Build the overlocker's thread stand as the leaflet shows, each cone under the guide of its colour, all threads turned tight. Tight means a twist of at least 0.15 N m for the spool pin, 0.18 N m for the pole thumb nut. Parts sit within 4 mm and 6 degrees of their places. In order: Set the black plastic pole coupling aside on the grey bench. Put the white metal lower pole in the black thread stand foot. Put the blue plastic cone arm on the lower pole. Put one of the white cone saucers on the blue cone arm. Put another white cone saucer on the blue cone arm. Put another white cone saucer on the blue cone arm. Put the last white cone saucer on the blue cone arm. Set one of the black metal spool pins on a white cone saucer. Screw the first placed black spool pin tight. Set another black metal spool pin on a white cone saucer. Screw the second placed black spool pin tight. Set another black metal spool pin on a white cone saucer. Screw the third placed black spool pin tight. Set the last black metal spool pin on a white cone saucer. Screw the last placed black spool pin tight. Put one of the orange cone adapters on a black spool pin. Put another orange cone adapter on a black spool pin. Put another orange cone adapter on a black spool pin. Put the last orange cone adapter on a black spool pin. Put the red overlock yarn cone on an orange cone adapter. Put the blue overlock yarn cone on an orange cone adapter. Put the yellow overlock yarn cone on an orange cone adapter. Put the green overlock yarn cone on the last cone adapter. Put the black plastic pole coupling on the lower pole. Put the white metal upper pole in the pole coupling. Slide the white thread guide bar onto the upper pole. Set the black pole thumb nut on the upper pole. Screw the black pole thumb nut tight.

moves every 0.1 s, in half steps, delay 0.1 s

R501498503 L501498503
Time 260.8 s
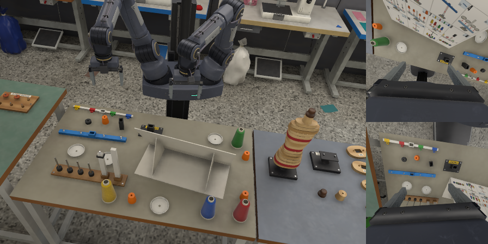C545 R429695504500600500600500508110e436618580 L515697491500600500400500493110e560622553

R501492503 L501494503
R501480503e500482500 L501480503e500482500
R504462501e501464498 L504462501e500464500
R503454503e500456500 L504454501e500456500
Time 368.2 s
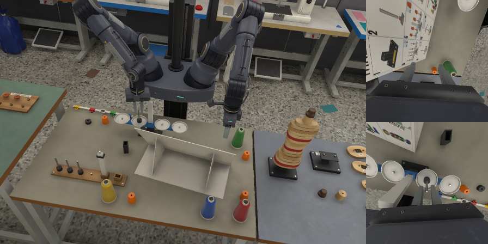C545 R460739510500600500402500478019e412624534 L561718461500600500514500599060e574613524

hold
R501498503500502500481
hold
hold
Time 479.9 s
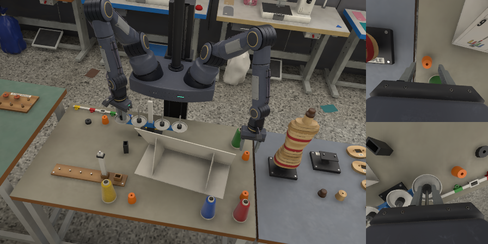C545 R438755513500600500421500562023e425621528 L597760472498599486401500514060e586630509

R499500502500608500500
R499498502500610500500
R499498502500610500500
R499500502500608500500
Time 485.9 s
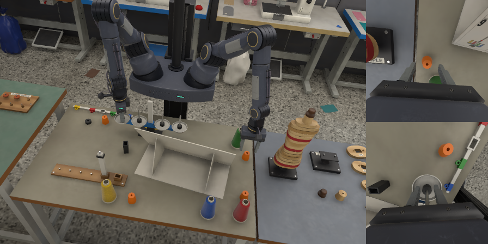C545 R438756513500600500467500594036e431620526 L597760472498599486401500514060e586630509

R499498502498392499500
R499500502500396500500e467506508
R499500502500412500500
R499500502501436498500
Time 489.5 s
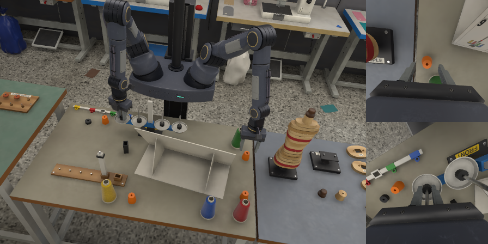C545 R438756513500600500582500443023e444620523 L597760472498599486401500514060e586630509

R499500502500608500500
R499500502500606500500
R499500502500608500500
R499500502500608500500
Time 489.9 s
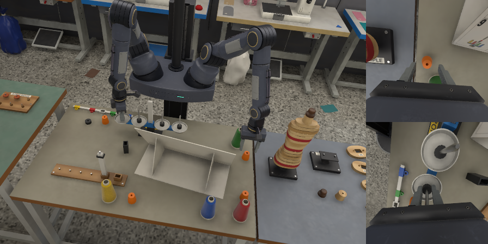C545 R438756513500600500514500401023e450621522 L597760472498599486401500514060e586630509

R499500502500608500500
R499500502500610500500
R499500502500610500500
R499500502500606500500
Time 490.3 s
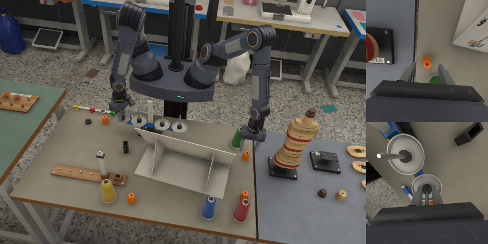C545 R438756513500600500437500423023e459623520 L597760472498599486401500514060e586630509

R499500502500602500500
R499500502500586500500e548518493
R499500502500566500500
R499500502500546500500
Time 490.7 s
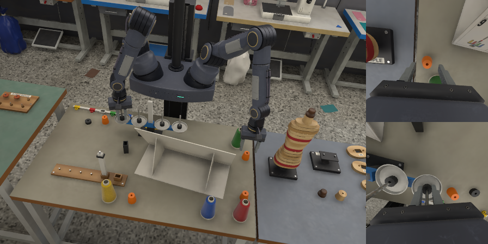C545 R438756513500600500401500487023e469626519 L597760472498599486401500514060e586630509

R499500502500534500500
R499500502500526500500
R499500502500518500500
R499500502500512500500
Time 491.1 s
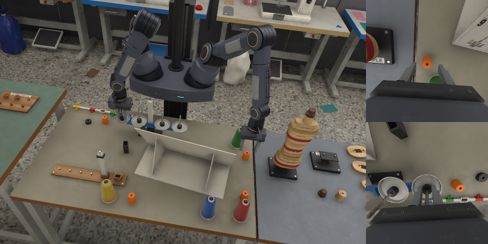C545 R438756513500600500401500515023e472628518 L597760472498599486401500514060e586630509

R499500502500510500500
hold
hold
R497500501500502500513 L499510502
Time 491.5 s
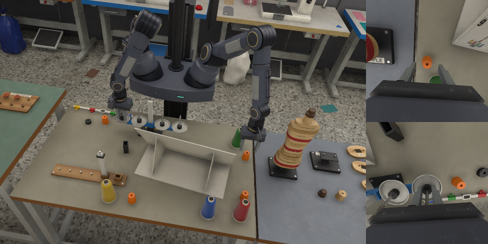C545 R438756513500600500402500521023e473628518 L597760472498599486401500514060e586630509

L497522501
L497536501
L497544501
L500536500
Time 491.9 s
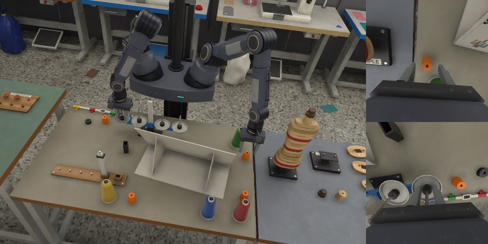C545 R438756513500600500402500522036e473628518 L597765472498599487401500514060e587634506

R499496504 L499524502
R499484504
R499466502 L497502501500500500464
R501440503 L497498501
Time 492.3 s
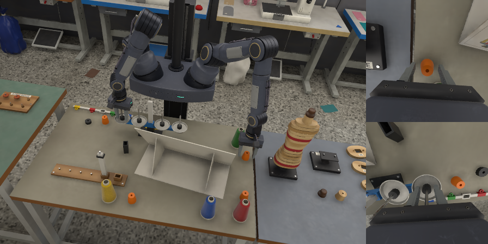C545 R438755513500600500402500522036e474627519 L597771472498599487401500514060e589639504

R499416502
R497400503e553462582
R494402504500494500522e546470579
R491440507502468501500e508474551
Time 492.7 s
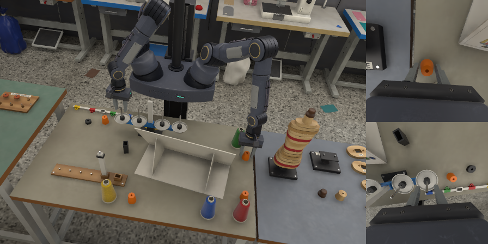C545 R438738513500600500402500522036e483619534 L597771472498599487401500514036e589639503

R486480507502440501500
R480502507504426500500
R479508509504424500500
R480510511502422501500
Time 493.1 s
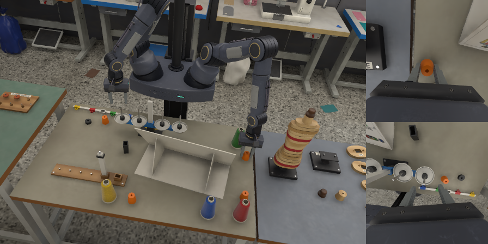C545 R435730514500600502401500485058e479613541 L596771471498599487401500514034e589639503

R480510511502424501500
R479510509501424503500
R479508509501424503500
R478508511501424503500
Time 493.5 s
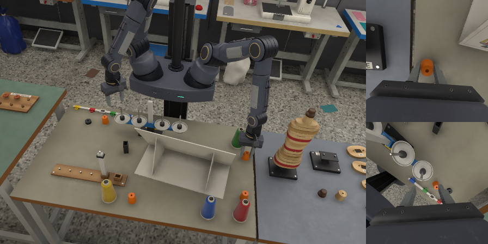C545 R431733516498600502426500432058e467609541 L596771472498599487401500514034e589639503

R479510509501424503500
R479510509501424503500
R481510510501426503500
R481510510501424503500
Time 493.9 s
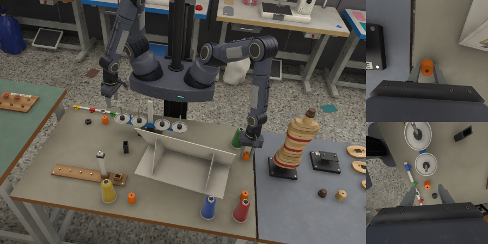C545 R427735518494600501475500403058e456607543 L596771472498599487401500514034e589639503

R479508509500424504500
R480508507499426504500
R482510508499426502500
R482510508499426502500
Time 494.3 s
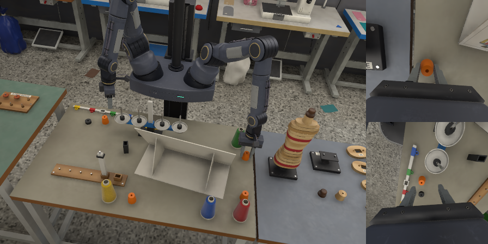C545 R422737519492600497533500406058e445606545 L596771472498599487401500514034e589639503

R484512507499424502500
R486512507497424501500
R486512507497426501500
R486512507497424503500
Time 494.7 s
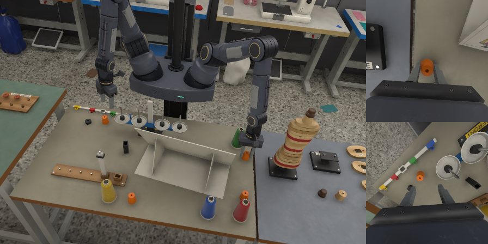C545 R419740520494600492579500438058e433607547 L596771471498599487401500514034e589639503

R487512506497424501500
R490512504497424501500
R490514504497426501500
R491516507498426499500
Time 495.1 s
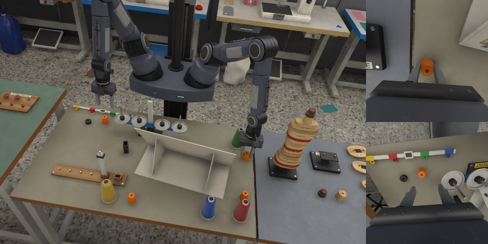C545 R416743521499599488600500492058e422610550 L596771472498599487401500514034e589639503

R488524508496434499500
R483550510498460499500
R480574511500486500500
R486564507
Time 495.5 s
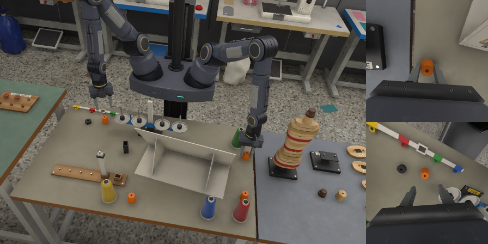C545 R414750522505599487593500537058e409616550 L596771472498599487401500514034e589639503

R493544506
R499518504
R499504502
hold
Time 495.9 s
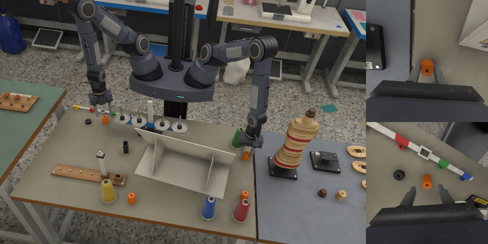C545 R412760523505599487593500537058e404624540 L596771471498599487401500514034e589639503

hold
L501486503
L497470503
L480454507500508500500
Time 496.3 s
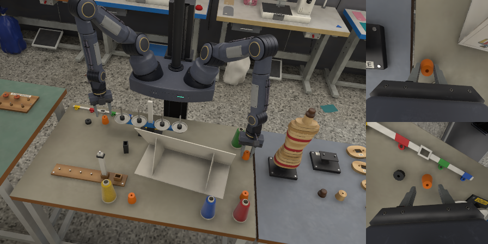C545 R412760523505599487593500537058e405624540 L596769472498599487401500514034e589638504

L460446514500518500500
L440448521500526500500
L425456526500532500500
L418460527500534500500
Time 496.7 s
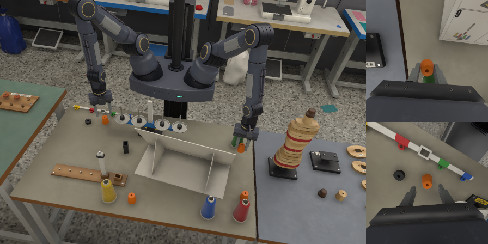C545 R412760523505599487593500537058e405624540 L586759475496599487404500529034e583628509

L415460528499536502500
L417460529499536502500
L418462527500534500500
L415462528500534500500
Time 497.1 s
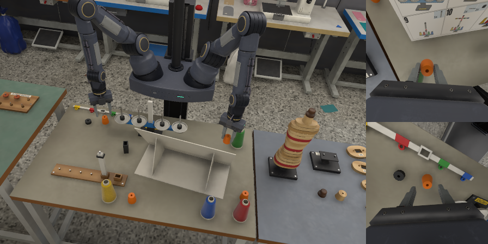C545 R412760523505599487593500537058e405624540 L568750481493599488415500553034e575620515

L417462529502534501500
L417460529502536501500e457470532
L417460529500536500500
L417460529500536500500
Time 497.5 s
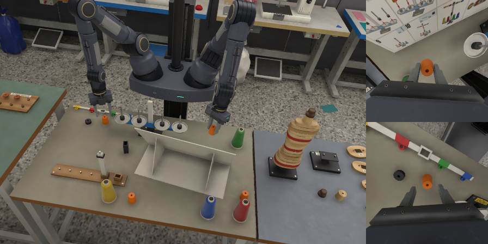C545 R412760523505599487593500537058e405624540 L549742486490599491433500574034e565612521

L417462529500536500500
L418460527499536502500
L420462528501534503500
L422462529502534501500
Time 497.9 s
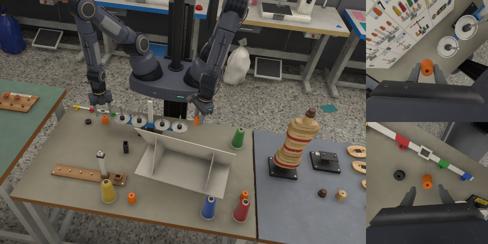C545 R412760523505599487593500537058e405624540 L531733492488599493455500589034e559607529

L419462530500534500500
L417462529499534502500
L417460529499536502500
L420460528500536500500
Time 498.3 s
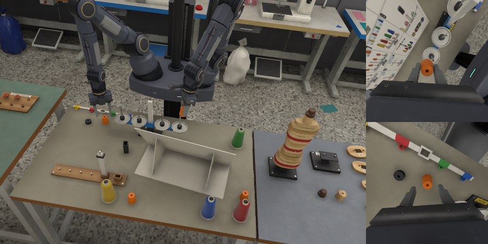C545 R412760523505599487593500537058e405624540 L513725498487599497480500598034e555605534

L422464527500536500500
L429480525502534501500
L439498523501532503500
L454530518499522502500
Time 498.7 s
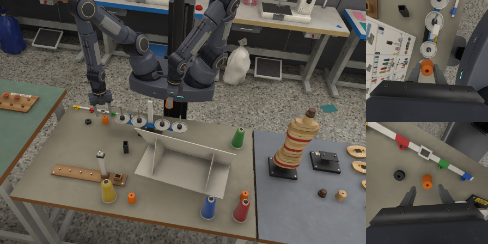C545 R412760523505599487593500537058e405624540 L496719504487599501507500600034e550605534

L467556513500510500500
L483554506e448518473
L497536503
L503516503
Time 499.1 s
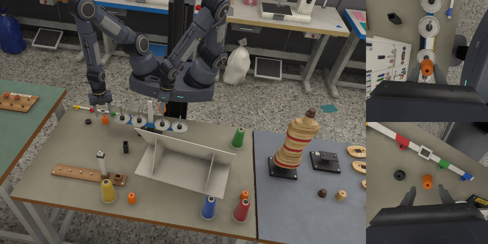C545 R411760523505599487593500537058e405624540 L489729506487599502514500599034e539608528

hold
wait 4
L504498501
hold
hold
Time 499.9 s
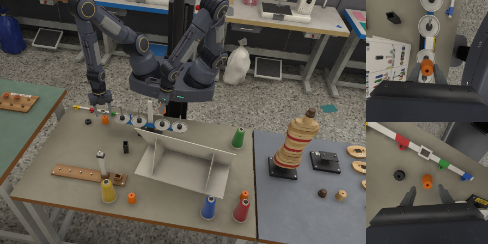C545 R412760523505599487593500537058e405624540 L490730506487599502514500599034e538609527

hold
L503502499
L503504497
L503506499
L502506501
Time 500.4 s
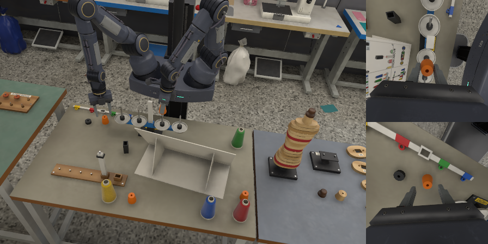C545 R412760523505599487593500537058e405624540 L490731505487599502514500599034e538609527

L502506501
L502508501
L501510503
L503510503
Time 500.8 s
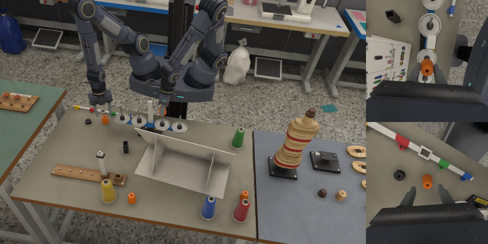C545 R412760523505599487593500537058e405624540 L490733505487599502514500599034e537610525

L504510501
L502510501
L502508501
hold
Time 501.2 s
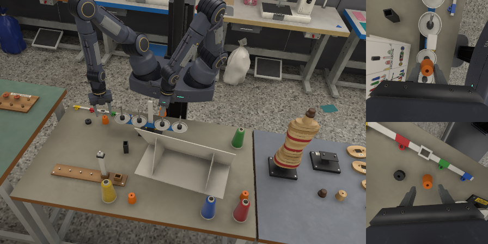C545 R412760523505599487593500537058e405624540 L490735505487599502514500599034e535611524

hold
hold
L501508503
L501520503
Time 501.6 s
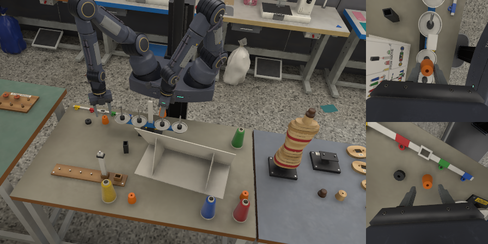C545 R412760523505599487593500537058e405624540 L490736505487599502514500599034e535612524

L501538503
L501550503
L501546503
L502534501
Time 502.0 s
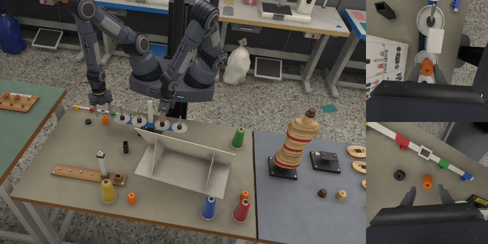C545 R412760523505599487593500537058e405624540 L490745505487599502514500599034e529616519

L503524503
L503514503
hold
L502500501
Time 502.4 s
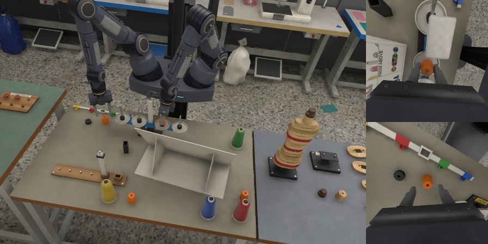C545 R412760523505599487593500537058e405624540 L490750506487599502514500599034e525619516

L502500501
hold
R502500501 L502498501499500502516
R504510501
R504522501 L503500503500500500500
R504534500 L501500503
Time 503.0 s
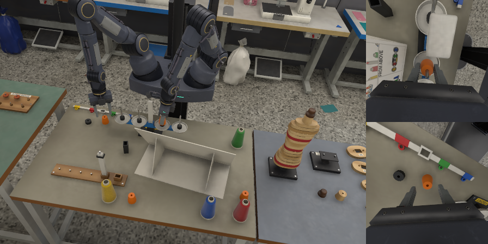C545 R412761523505599487593500537058e404625539 L490750505486599502514500599042e526619516

R504542500
R504536501
R501524503 L502496501
R501510503 L504484501
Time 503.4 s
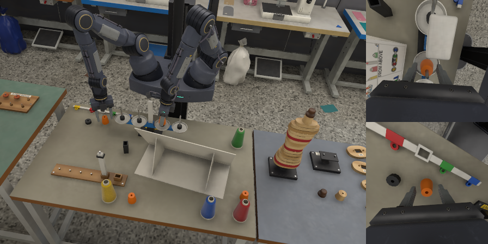C545 R412770523505599487593500537058e403633530 L490750505486599502514500599050e525619516

R502502501500500500465 L503468503
L501440503
L504418500500500500508
L519416486500496500500
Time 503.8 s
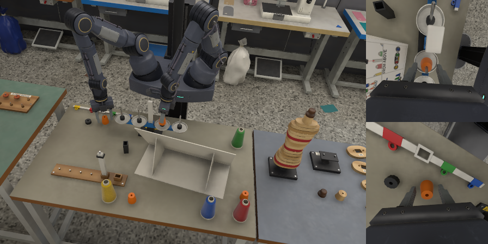C545 R412771523505599488593500537055e402635529 L490743506486599502514500599050e530615520

L534428469501492498500
L553446450501488498500
L569464437499484497500
L574472433499482497500
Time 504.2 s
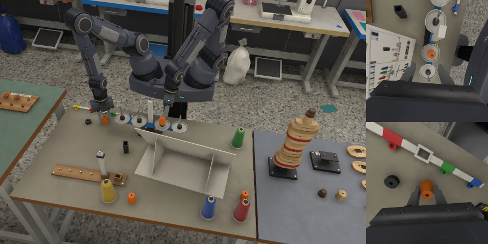C545 R412771523505599488593500537034e402635529 L497727499487599501509500600058e545608527

L574472433500482496500e535496503
L575472431500482496500e530498501
L575472431499484497500e527502498
L574474433501484498500
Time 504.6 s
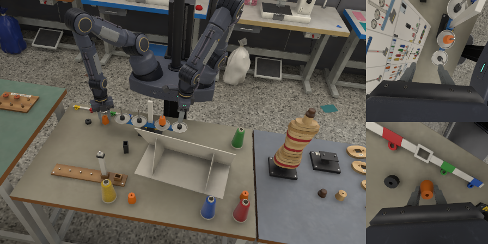C545 R412771523505599488593500537034e402635529 L513721484489599499495500600058e554608528

L575472431500482496500
L573472432500482496500
L573472432500482496500
L575472431500484496500
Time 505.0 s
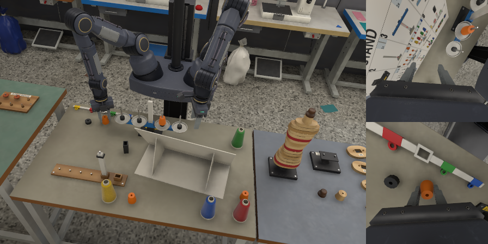C545 R412771523505599488593500537034e402635529 L529715468492600499482500598058e559609526

L574472433501484498500
L574472433501482498500
L573474432500482496500
L573472432500482496500
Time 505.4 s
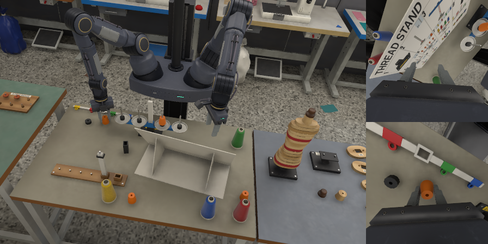C545 R412771523505599488593500537034e402635529 L545709453494600499469499595058e562612521

L574472433501482498500
L574472433501484498500
L575472431500484496500
L573474432500482496500
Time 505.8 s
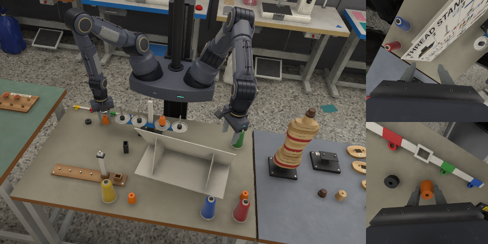C545 R412771523505599488593500537034e402635529 L562703438496600499457499590058e564618513

L574480433501480496500
L574498433501480498500
L567520436501480498500
L553552450499486497500
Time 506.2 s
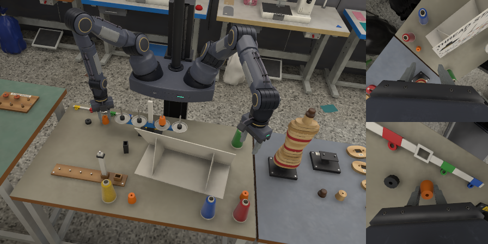C545 R412771523505599488593500537034e402635529 L578700423499600500445499583058e566631500

L534580469
L519594486498500499500
L506596496
L500600500
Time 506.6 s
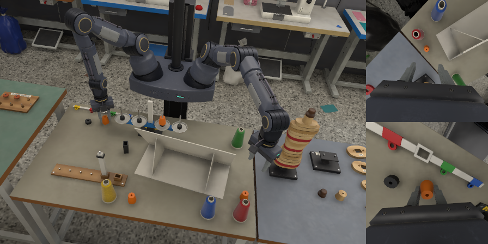C545 R412771523505599488593500537034e402635529 L586716415499600500440499580058e569645491

L500600500
L499604502
L499600502e496550479
L499598502
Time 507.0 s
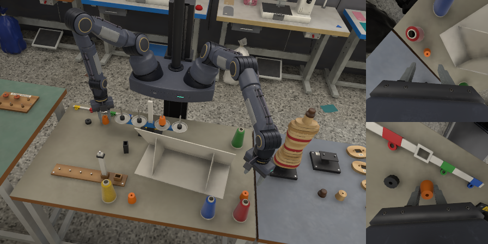C545 R412771523505599488593500537034e402635529 L586738414500600500440500580058e570654487

L501588503
L501566503
L499536502
L499516502
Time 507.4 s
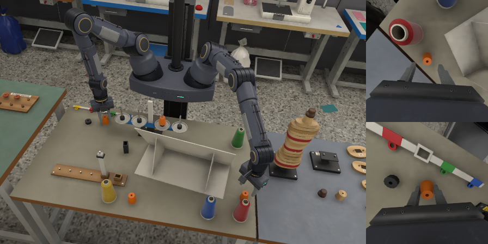C545 R412771523505599488593500537034e402635529 L586758415500600500440500580058e570664483

hold
hold
hold
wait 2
L499498504
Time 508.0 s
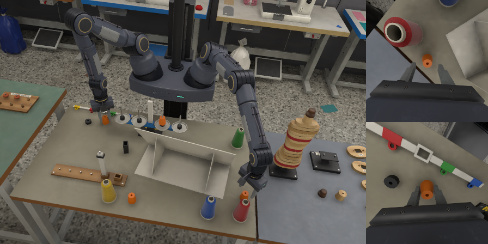C545 R412771523505599488593500537034e402635529 L586760415500600500440500580058e570666483

L497498503
hold
hold
hold
R499486502
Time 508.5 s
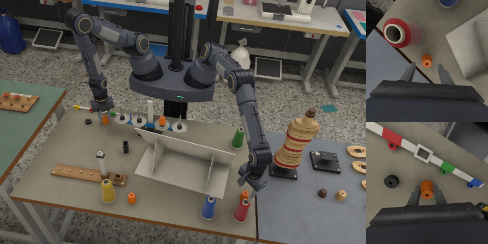C545 R412771523505599488593500537034e402635529 L586760415500600500440500580058e570665483

R499468502
R501440503 L501498503
R501416503
R501404503
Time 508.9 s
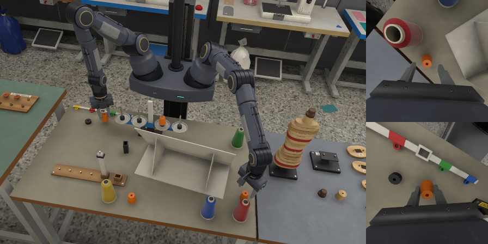C545 R412764523505599488593500537034e404628536 L586760415500600500440500580058e570666483

R502398501
R510398497
R519402495500498500500
R533420494500492500500
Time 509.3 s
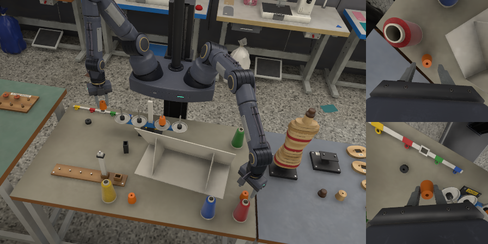C545 R413742523505599487593500537034e412611560 L586760415500600500440500580058e570666483

R543438489498484499500
R544458488500474500500
R543474489501468498500
R546482488501464498500
